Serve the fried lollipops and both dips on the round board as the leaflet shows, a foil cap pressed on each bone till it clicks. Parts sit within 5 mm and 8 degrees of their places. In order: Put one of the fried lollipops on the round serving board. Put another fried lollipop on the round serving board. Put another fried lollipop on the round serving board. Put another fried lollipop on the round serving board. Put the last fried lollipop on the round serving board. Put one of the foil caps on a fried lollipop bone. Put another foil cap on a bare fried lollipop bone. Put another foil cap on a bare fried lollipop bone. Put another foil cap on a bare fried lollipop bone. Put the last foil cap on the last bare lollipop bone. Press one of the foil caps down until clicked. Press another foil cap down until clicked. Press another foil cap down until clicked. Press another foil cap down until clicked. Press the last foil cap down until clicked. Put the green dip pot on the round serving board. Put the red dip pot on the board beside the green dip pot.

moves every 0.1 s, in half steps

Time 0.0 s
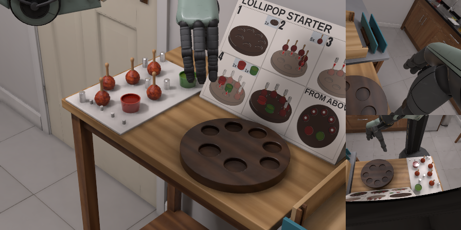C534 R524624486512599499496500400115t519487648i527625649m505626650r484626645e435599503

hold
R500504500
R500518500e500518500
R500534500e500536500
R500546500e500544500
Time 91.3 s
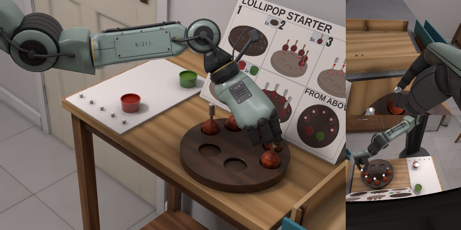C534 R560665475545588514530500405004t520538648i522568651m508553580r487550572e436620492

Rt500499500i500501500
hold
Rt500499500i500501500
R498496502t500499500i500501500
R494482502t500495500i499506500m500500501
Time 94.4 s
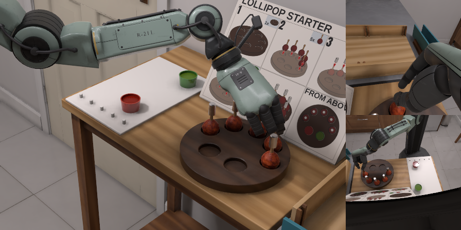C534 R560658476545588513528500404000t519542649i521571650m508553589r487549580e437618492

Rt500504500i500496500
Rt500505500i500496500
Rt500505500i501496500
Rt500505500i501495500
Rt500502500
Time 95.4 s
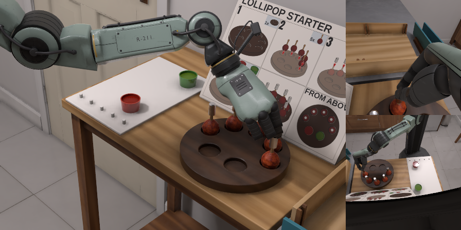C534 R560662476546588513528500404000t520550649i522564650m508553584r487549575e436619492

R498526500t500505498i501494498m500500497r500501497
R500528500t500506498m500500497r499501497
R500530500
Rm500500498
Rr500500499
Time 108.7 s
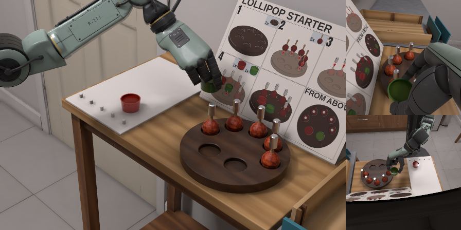C534 R529656520541588522545500411029t519523649i519588650m508553577r486551568e412640509

R525476404500514500500
R525478404500514500500
R527490402498516500500
R525510404498516500500
R523534412500516498500
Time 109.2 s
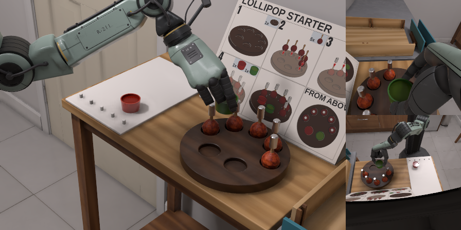C534 R536655493544589516532501405029t519523649i519588650m508553577r486551568e418637500

R520554420500516498500
R518568430498514500500
R514572440498512500500
R510562454500510498500
R506546468500508498500
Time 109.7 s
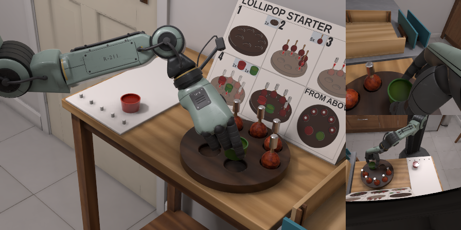C534 R541673475545588511521501402029t519523649i519588650m508553577r486551568e419637493

R502522484
R500506496498502500500
R500500502
hold
hold
hold
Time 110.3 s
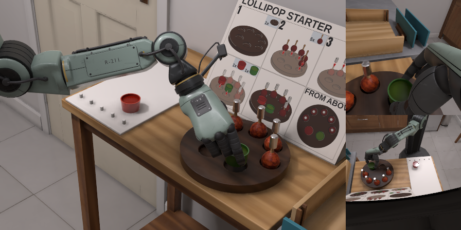C534 R541675474546589509520500402029t519523649i519588650m508553577r486551568e420636493

R500506500
R500512498
R500516498
R498518500
R498514500
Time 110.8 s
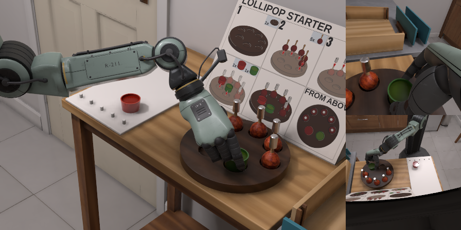C534 R541678474546589509520500402029t519523649i519588650m508553577r486551568e419637493

R500508500
R500502500
hold
hold
R500502500t502507499i501493499m500501499r500501499
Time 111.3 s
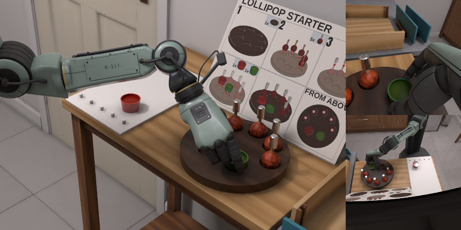C534 R541679474546589509520500402029t519523649i519588650m508553577r486551568e419637493

Rt500502500i500498500m500500499r500501500
R500502500t500499500i500501500m500499500r500499500
R500504500m500499501r500499501
R500502500i500501500
R496498500t500499500i500501500
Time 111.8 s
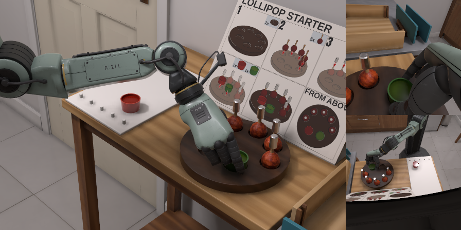C534 R541680474546589509520500402031t519521649i519590650m508553577r486551568e419637493

R480486500t500497500i500503500
R460474502t500493500i500507500m500500504r500499503
R440474516500496500500t500491500i500509500m500500507r500499506
R424480532500490500500t500490500i500510500m500500507r500499507
R414490545500486500500t500492500i500509500m500500507r500499507
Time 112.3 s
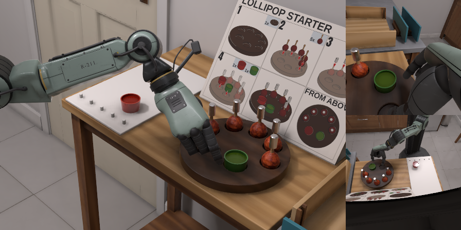C534 R526674479546588511525500403047t519511649i519601650m508553584r486549575e407645493

R412496553500486502500m500500506r500499505
R412498557500486502500
R412500557500484502500r500500502
R412500557500484502500
R414498561500484502500
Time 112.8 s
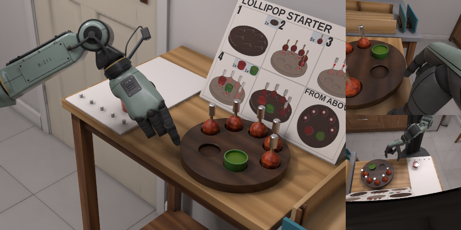C534 R501673495543589517538499407053t519507649i519605650m508553589r486549580e385655495

R418500567500484504500m499500501
R424500572500484504500
R430498576500484502500
R432498580502486502500
R435498582502486502500
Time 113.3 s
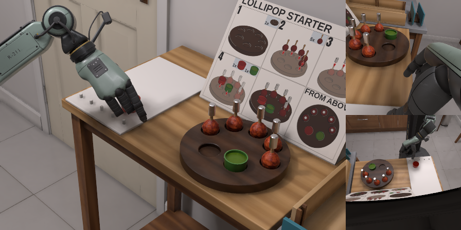C534 R480673516539589522550499414053t519507649i519605650m507553590r486549580e369658495

R440500580500484504500
R450500568500486504500
R464500550502490502500
R480500528
hold
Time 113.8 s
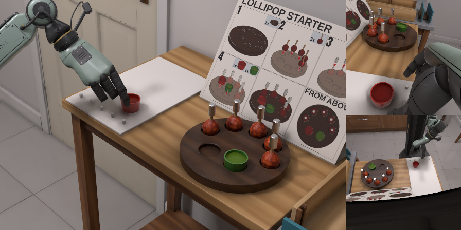C534 R470672530536590525557500418053t519507649i519605650m507553590r486549580e364659495

hold
hold
R510510506t500501500
R518520514t500504500i500497500
R522524516
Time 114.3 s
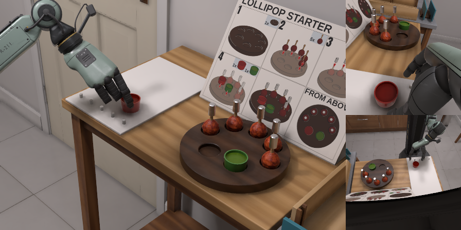C534 R473675532536590525557500418050t519509649i519604650m507553590r486549580e365659496

R522524516t500504500i500496500
R520522514t500504500i500496500
R516518512t500504500i500496500
R512514510t500504500i500496500
R508510506t500504500i500496500
